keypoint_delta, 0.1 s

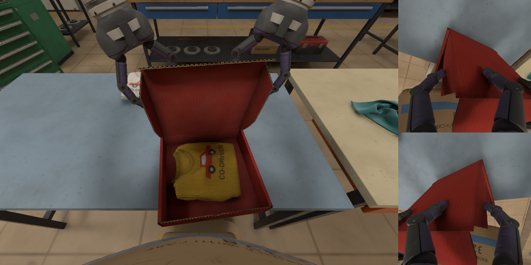R 120 211 311, -29 94 -17, 91 22 -35, 71, tips 0 -42 146, 0 45 147. L -91 211 283, 31 95 -8, 79 -21 57, 73, tips 0 44 146, 0 -45 147. Base. Head 0 52. Camera 484, 0 79 61, 100 0 0

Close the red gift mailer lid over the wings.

R500501500487495504503502494t500492500i500504500 L500501500489501492519496510t500499500i500508500
